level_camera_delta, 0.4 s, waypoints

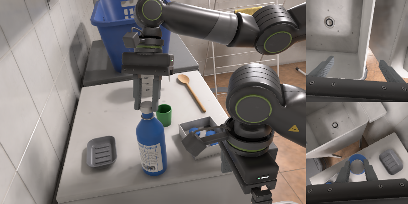R -48 324 482, -13 91 -40, -96 -1 28, 32. L 118 395 284, 0 100 0, -13 0 99, 110. Camera 537, -5 55 83, 100 10 0

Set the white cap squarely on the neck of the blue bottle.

R499517501501500498468 L498501500
